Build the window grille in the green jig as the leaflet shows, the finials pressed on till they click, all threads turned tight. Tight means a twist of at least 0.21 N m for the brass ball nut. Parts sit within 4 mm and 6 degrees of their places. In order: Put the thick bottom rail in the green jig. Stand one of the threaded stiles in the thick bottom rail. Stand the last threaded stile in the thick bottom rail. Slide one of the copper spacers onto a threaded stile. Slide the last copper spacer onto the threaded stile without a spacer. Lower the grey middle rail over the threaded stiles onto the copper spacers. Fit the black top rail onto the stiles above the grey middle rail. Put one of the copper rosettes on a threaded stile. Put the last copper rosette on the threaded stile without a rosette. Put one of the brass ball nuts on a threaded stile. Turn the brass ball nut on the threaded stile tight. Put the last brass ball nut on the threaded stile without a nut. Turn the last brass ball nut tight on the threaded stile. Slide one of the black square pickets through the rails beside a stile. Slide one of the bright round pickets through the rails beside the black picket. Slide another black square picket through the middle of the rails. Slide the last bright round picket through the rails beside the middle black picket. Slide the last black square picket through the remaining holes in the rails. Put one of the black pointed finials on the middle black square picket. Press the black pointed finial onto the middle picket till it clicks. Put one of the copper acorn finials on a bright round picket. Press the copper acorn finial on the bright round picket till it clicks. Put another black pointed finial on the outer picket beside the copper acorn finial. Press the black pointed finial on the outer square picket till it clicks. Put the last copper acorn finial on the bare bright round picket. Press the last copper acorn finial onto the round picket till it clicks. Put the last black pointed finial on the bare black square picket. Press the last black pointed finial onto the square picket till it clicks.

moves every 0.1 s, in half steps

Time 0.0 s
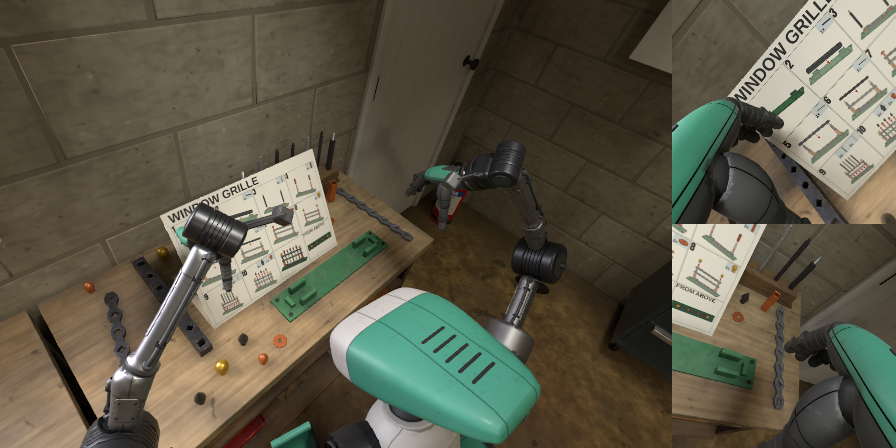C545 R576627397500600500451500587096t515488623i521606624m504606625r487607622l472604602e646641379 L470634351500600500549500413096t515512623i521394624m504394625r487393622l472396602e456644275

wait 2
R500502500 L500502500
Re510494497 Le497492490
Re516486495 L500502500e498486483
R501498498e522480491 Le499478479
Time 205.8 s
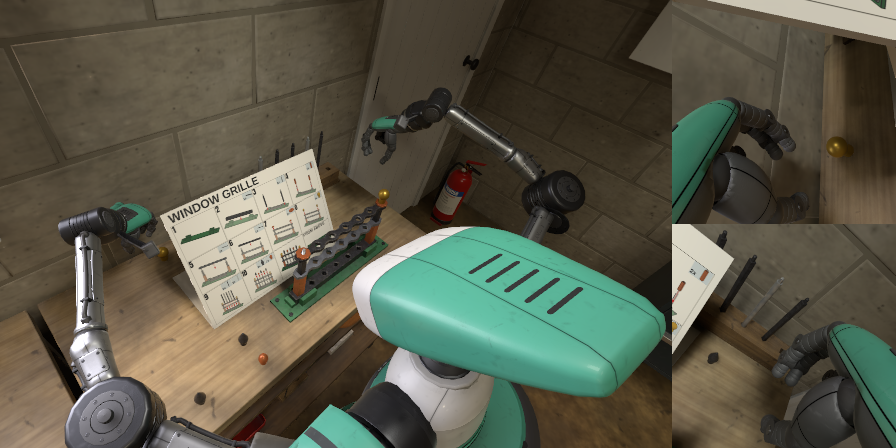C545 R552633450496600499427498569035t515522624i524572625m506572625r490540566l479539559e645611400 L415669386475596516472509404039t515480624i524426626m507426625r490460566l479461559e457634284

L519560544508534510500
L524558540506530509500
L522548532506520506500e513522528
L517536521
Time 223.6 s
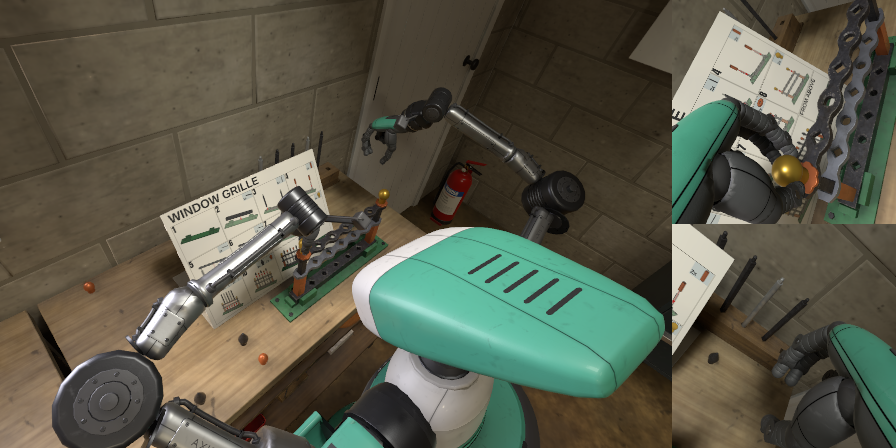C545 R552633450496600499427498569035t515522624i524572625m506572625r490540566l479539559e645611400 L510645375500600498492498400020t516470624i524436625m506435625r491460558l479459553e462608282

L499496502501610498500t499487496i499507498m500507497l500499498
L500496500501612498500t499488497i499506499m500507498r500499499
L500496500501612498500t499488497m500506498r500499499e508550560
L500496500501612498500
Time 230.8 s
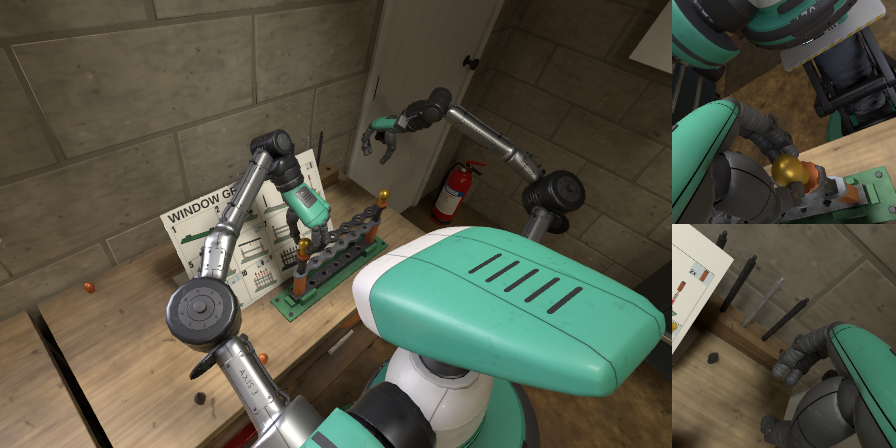C545 R552633450496600499427498569035t515522624i524572625m506572625r490540566l479539559e645611400 L509645376501600499418501557019t515469624i524436625m506435625r490458556l478458551e478618316

L503496499499546504500t499490497m500505498e557412512
L500494500501522503500t499492498i499504499m500504499
Lt499493498
hold
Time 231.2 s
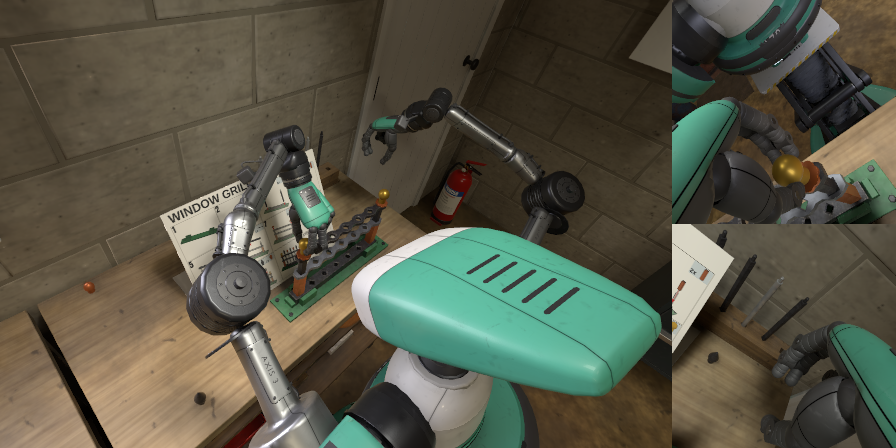C545 R552633450496600499427498569035t515522624i524572625m506572625r490540566l479539559e645611400 L509644376501600499432501573021t516470624i524435625m506434625r490458556l478458551e485607317

L501496498499500502500t498493498i499504499m500504498
L501496498499476502500t499496499i500502499m500502499
L501496498499434502500t500499500i501500500m500499500e452504456
L499496497500402500500t500501500i500499500e425518436
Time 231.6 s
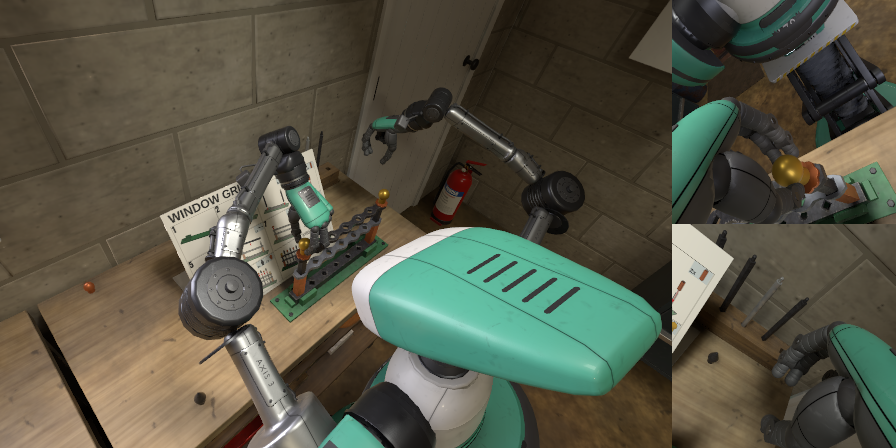C545 R552633451496600499427498569035t515522624i524572625m506572625r490540566l479539559e645611400 L510644376499600499418500557022t515471624i525435625m506434625r490458556l478458551e481607314

L499496497500390500500t501501500i499498500m500498500e418528421
L499498497500388500500t501501500i499498500m500498500e425524414
L498496499500388500500t501502500i500497500m500497500
L501498498500388500500t501502500e461474400
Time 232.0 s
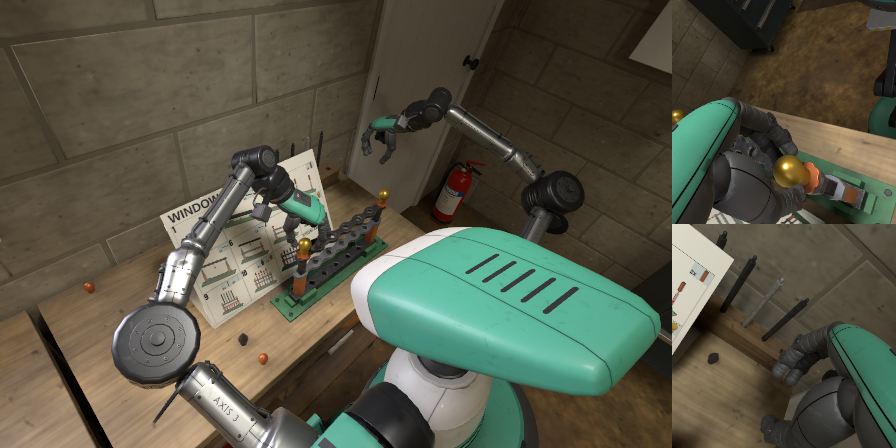C545 R552633450496600499427498569035t515522624i524572625m506572625r490540566l479539559e645611400 L509644376499600499402499481027t515474624i524432626m506431625r490458556l478458551e466611297

L502500497500388500500m500499500
L502498497502390501500t500501500r500502502l500501501e502436415
L501500498502390501500r500502506l501502505
L500500500502390501500i499500500l500501503e551402442
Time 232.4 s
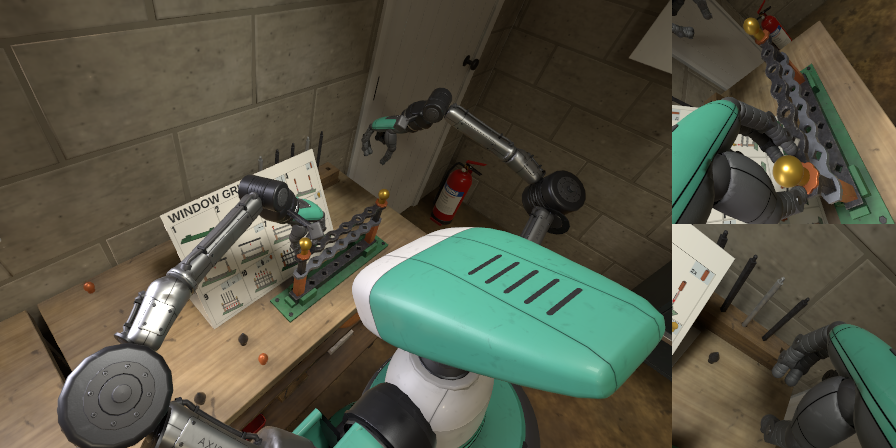C545 R552633450496600499427498569035t515522624i524572625m506572625r490540566l479539559e645611400 L510644375500600498445498416030t516475624i524431626m506430625r490459558l478459553e466599279

L503500499499390502500l501502505
L504500498499390502500r500500502l500501504
L501500498501392503500r500500502e592416506
L500500500501392503500r500500502l500500502e567454533
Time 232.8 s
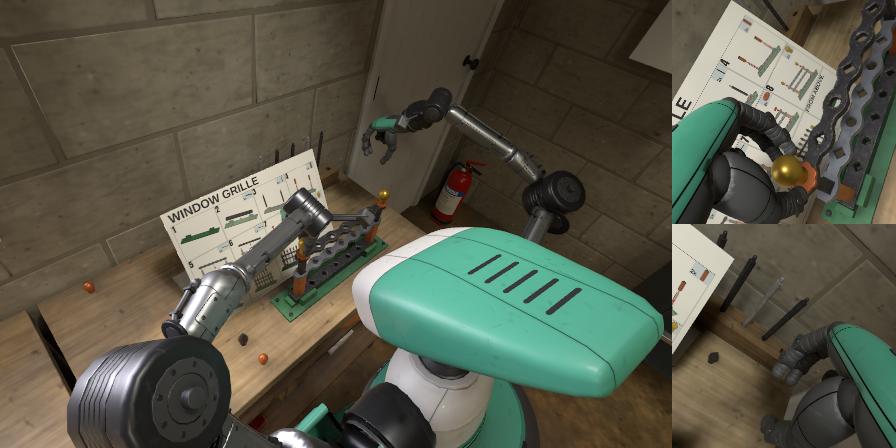C545 R552633450496600499427498569035t515522624i524572625m506572625r490540566l479539559e645611400 L510644375501600499520498402030t516475624i523431626m506430625r490460563l478461558e483578275

L499500502498390503500r500500502e538486562
L498500503498388503500m500501500r500500502e524510583
L498498503498388503500e517526598
L502500501499388502500r500500501e511544606
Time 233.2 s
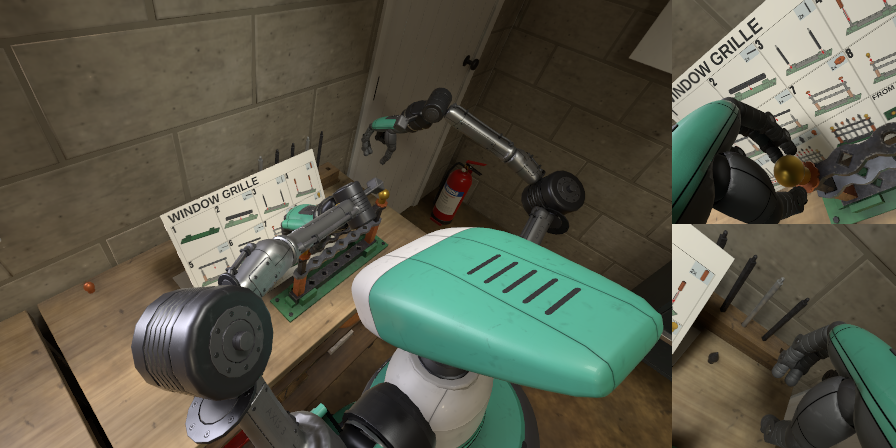C545 R552633450496600499427498569035t515522624i524572625m506572625r490540566l479539559e645611400 L510644375501600499584499446029t516475624i523431626m506431626r490460565l478461559e488579290

L502500501499388502500e527538600
L500502500498388503500
L503500499496388502500e541538583
L503500499496388502500
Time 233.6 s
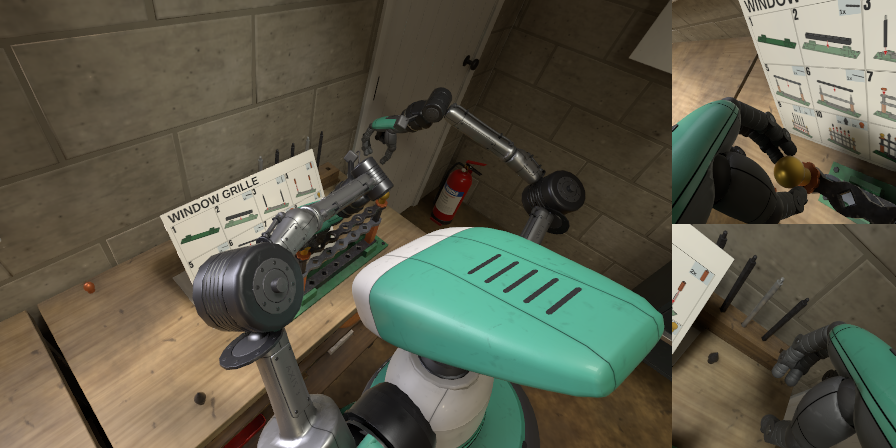C545 R552633450496600499427498569035t515522624i524572625m506572625r490540566l479539559e645611400 L510644376500600500597500523029t516475624i523431626m506431625r490460566l478461559e495586308

L498504499497388501500e560516554
L497500501499410502500e571492531
L500494500501452503500
L501498498500486500500
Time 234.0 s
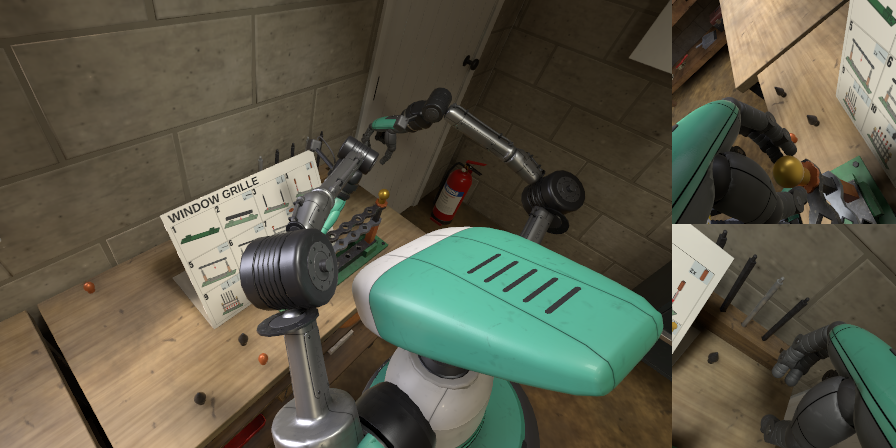C545 R552633450496600499427498569035t515522624i524572625m506572625r490540566l479539559e645611400 L510644376499600499566501575029t516475624i523431626m506431625r490460566l478461559e506588316

hold
hold
hold
L503500499498546499500t499498500i500503500m500503500e467504488
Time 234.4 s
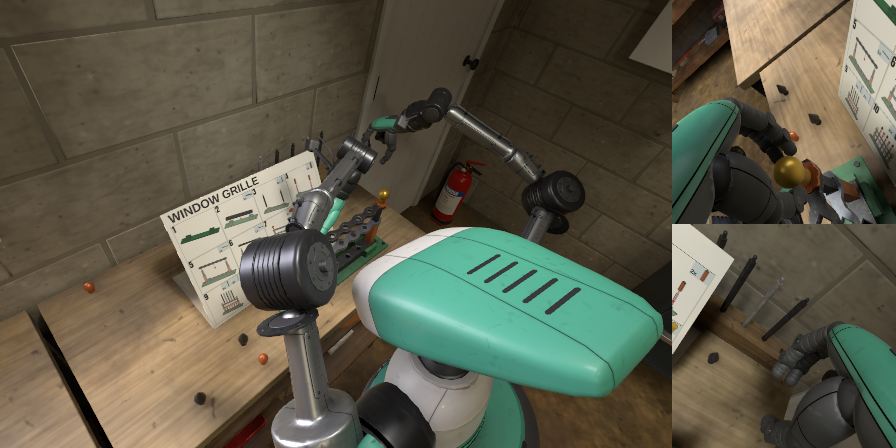C545 R552633450496600499427498569035t515522624i524572625m506572625r490540566l479539559e645611400 L510644376500600499566501576029t516475624i523431626m506431625r490460566l478461559e505588316

L503500499498590499500t500497500i500502500m500502500e427516476
L499496497501610498500t500489498i500505499m500505498r500500499l501500499
L499496497503610499500t500499500i500501500m500501500r500500501l501500501e443482441
L501498498503610499500t500491498i500505499m500505499r500500499l500500499
